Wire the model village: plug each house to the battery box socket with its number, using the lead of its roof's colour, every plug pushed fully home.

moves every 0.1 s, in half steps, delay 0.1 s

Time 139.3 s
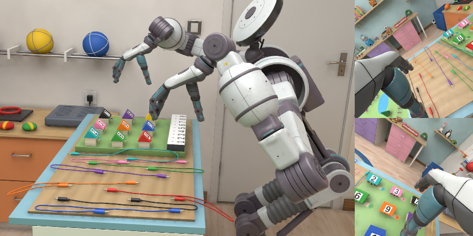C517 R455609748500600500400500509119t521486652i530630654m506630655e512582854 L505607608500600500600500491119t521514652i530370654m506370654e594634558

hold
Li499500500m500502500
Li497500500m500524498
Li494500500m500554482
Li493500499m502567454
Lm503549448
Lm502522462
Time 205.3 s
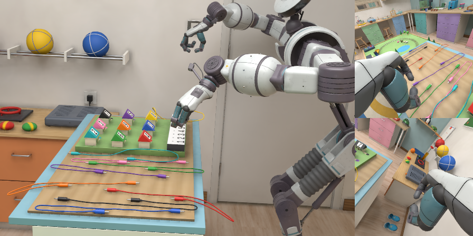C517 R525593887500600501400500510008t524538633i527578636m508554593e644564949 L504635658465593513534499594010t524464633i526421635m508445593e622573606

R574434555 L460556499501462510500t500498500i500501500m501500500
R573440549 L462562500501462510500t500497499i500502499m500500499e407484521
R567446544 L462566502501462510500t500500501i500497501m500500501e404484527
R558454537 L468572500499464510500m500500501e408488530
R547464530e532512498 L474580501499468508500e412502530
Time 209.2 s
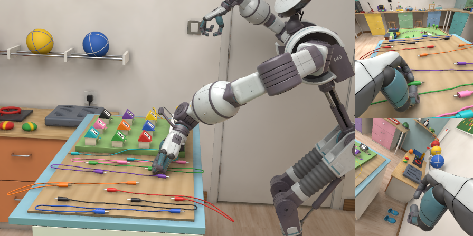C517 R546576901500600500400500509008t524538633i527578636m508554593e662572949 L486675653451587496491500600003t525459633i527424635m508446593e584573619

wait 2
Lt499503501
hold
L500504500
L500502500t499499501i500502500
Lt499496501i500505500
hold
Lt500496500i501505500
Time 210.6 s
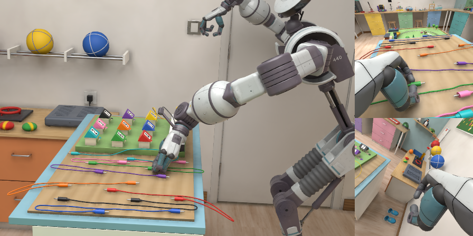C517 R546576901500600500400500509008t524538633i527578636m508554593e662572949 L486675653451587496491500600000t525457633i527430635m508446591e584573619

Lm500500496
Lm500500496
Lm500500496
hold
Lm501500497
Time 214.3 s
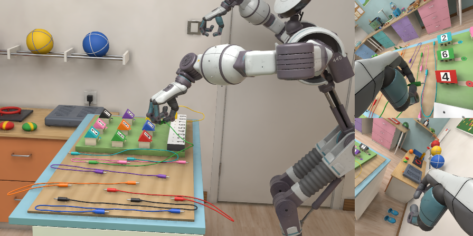C517 R546576901500600500400500509008t524538633i527578636m508554593e661573949 L491638684502600497589500547000t524456633i528429635m508444580e592560616

L505500527491522495500
L503502510
hold
L500500500502500500500
hold
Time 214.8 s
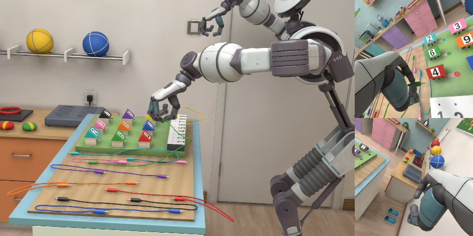C517 R546576901500600500400500509008t524538633i527578636m508554593e662572949 L492638688504600491594500535000t524456633i528429635m508444580e590559617

hold
L502500518494514499500
L504500535488528497500
L505500547484536496500
L505498547484536498500
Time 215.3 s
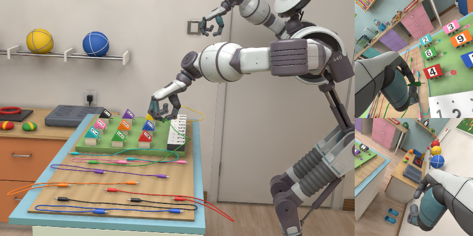C517 R546576901500600500400500509008t524538633i527578636m508554593e662572949 L493638692504599486597500523000t524456633i528429635m508444580e587557618

L505500547484536498500
L505500545484536500500
L507500547484536500500
L507500547484536500500
L506500549484536502500e474494517
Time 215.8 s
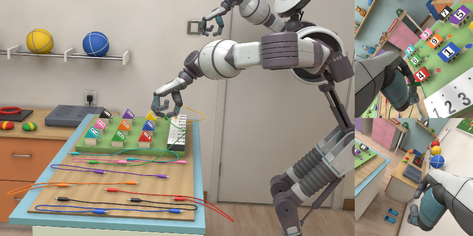C517 R546576901500600500400500509008t524538633i527578636m508554593e662572949 L494638703497596471600500491000t524456633i528429635m508444580e581553623

L506500549483536504500
L508500549485536504500
L508500551485536504500
L508500553485536506500
L508500555487536509500
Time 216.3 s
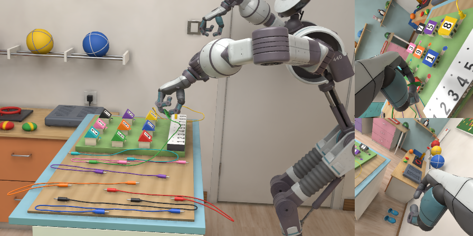C517 R546576901500600500400500509008t524538633i527578636m508554593e662572949 L495638716483590461592500460000t524456633i528429635m508444580e574550628

L507500557487536509500
L509500557487536509500
L511500562487536509500e471492525
L510500566489536511500e471498525
L512500572489536511500t501496498i500503499e464498532
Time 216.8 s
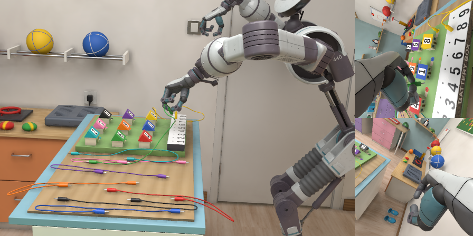C517 R546576901500600500400500509008t524538633i527578636m508554593e662573949 L496637730463583458575500434000t524456633i528429635m508444580e567548634

L513502576491534511500
L513514580493528509500
L511528578495518507500
L507540561500510504500
L504548539
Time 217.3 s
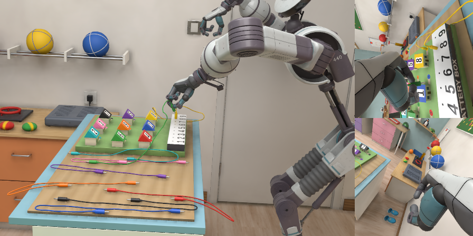C517 R546576901500600500400500509008t524538633i527578636m508554593e662572949 L499640750448577463557500418000t524456633i527429635m508444580e554548646

L502548516
L502536504500500500500
L502520500
hold
hold
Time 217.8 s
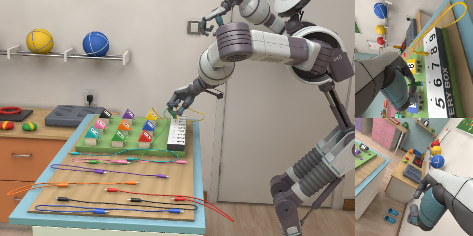C517 R546576901500600500400500509008t524538633i527578636m508554593e662572949 L499649753447577464557500418000t524456633i527429635m508444580e550553649

hold
L500500500
L502506500
L506514501
L506518501
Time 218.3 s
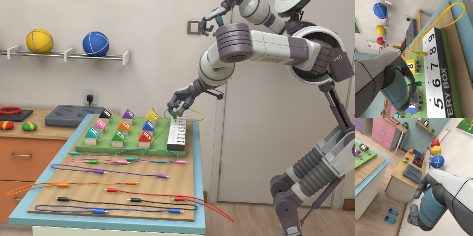C517 R546576901500600500400500509008t524538633i527578636m508554593e662572949 L499650754447577464557500418000t524456633i527429635m508444580e550554649

L498516500
L492514499
L490510499
L492508499
L496506500
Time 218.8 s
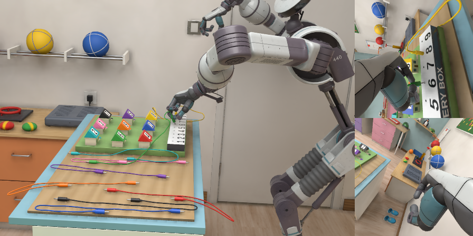C517 R546576901500600500400500509008t524538633i527578636m508554593e662572949 L498654753447577464557500418000t524456633i527429635m508444580e549555650

L502504500
L506502501
L508500503e500508498
L508500503i501504498
L508500503m500500499
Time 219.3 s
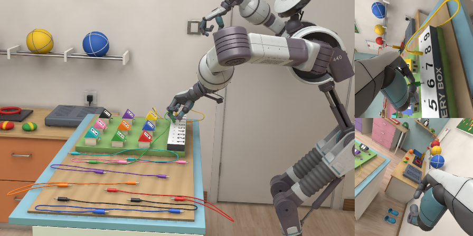C517 R546576901500600500400500509008t524538633i527578636m508554593e662573949 L499654754447577464557500418000t524456633i527429635m508444580e549557650

L510500503t501495498i501505497
L512500503t501497499i501503498
L514500504i501504498
L512502503
hold
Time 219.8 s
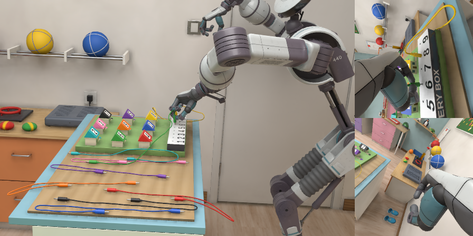C517 R546576901500600500400500509008t524538633i527578636m508554593e662572949 L502654755447577464557500418000t525456633i528429635m508444580e548557650

Lm500500501
Li500504498
hold
hold
hold
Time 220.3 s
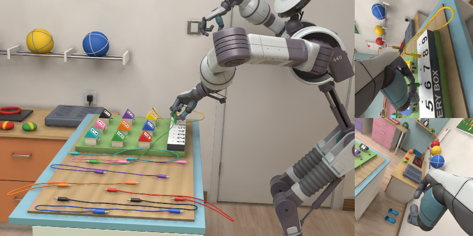C517 R546576901500600500400500509008t524538633i527578636m508554593e662572949 L502654755447577464557500418000t525456633i527429635m508444580e548557650

Lt501496499i501505498m500501501
Lt501492497i502508496
L500504500t501489495i502511494
L500508500m500500499
L500512498t502488494i502512493m500499498
L500514498t502485493i503515492
Lt502483491i503517490
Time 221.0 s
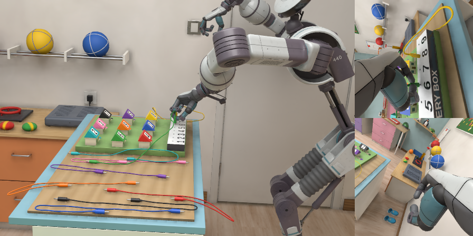C517 R546576901500600500400500509008t524538633i527578636m508554593e662572949 L502655755447577464557500418000t524456633i527429636m508444580e548558651

Lt503481490i504519489
L500502498t504479489i504521486
L500500498t505478488i502524484m500500499
L500498498
Lt504481490i505522486
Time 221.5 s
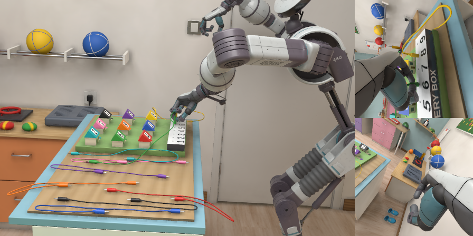C517 R546576901500600500400500509008t524538633i527578636m508554593e662572949 L502656755447577464557500418000t523455633i527428637m508444579e548558651

Lt504485492i504518488m500499498
Lt503488494i503516490
Lt503489495i503514491
Lt501494498i501508496m500501500
Lt499500500i500501500m500501501
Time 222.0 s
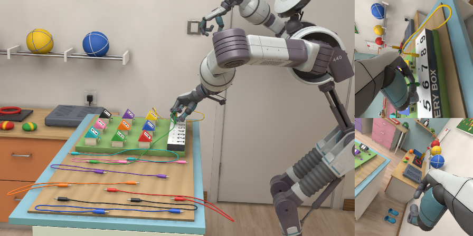C517 R546576901500600500400500509008t524538633i527578636m508554593e662572949 L502656754447577464557500418000t524455633i527429637m508443577e548558651

Lt500501500i500499500
hold
Lt500501500i500498500
Lt500502500
Lt500506500i499495500m500500501
Lt500505500i499496499m500501507
Lt501503500m500500508
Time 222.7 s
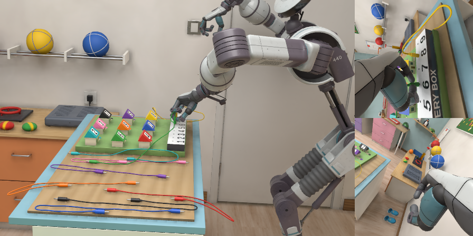C517 R546576901500600500400500509008t524538633i527578636m508554593e662572949 L502656754447577464557500418005t523459633i526424637m508444578e548558651

Lt500499500i500500499m500500507
Li500501499m500500507
L500498500t500499500m500501506
L500492500m500500503
L498484500m500500502
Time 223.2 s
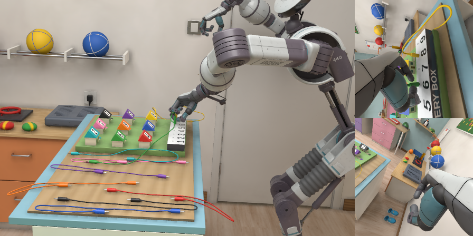C517 R546576901500600500400500509008t524538633i527578636m508554593e662572949 L502655754447577464557500418005t524460633i526423636m508445590e548558650

L496476500m500500502
L496472500
L496476500
Lm500500501
hold
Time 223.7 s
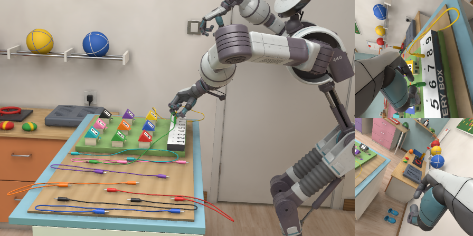C517 R546576901500600500400500509008t524538633i527578636m508554593e662572949 L502650754447577464557500418005t524460633i526424636m508446592e549554650

hold
hold
hold
L498498498
hold
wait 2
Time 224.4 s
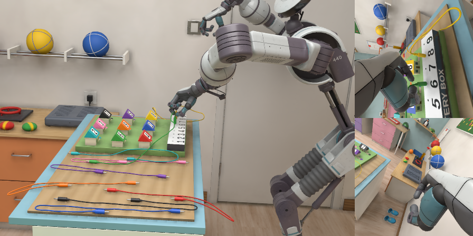C517 R546576901500600500400500509008t524538633i527578636m508554593e662572949 L501650754447577464557500418005t524460633i526424636m508446593e550554649

L496502498t500497500i500504500
L492502497t501495500i501505500
Li501505500
Lt500496500i501506500
L500502500t500497500i501505500
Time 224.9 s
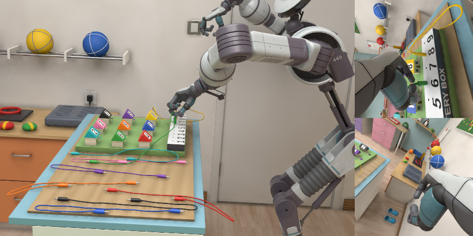C517 R546576901500600500400500509008t524538633i527578636m508554593e662572949 L500650754447577464557500418000t524455633i527429636m508446593e550554649

Lt500497500i501505500
Lt500496500i500505499
L500504500t500496500i500505499
L502508500t500495499i500506498
L504514500t501497498i501504498
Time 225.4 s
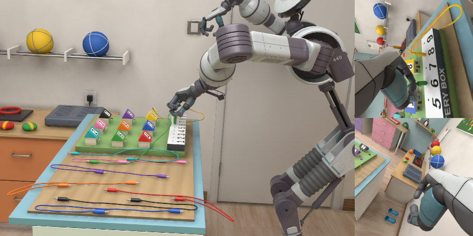C517 R546576901500600500400500509008t524538633i527578636m508554593e662572949 L500650754447577464557500418000t524452634i528434636m508446593e550554649

L504518500t501496497i501505497m500500498
L502520498i501505497m500500496
L500520498t501495498i501506497
L502522498t501494498m500500496
L502524496t502494498m500500497
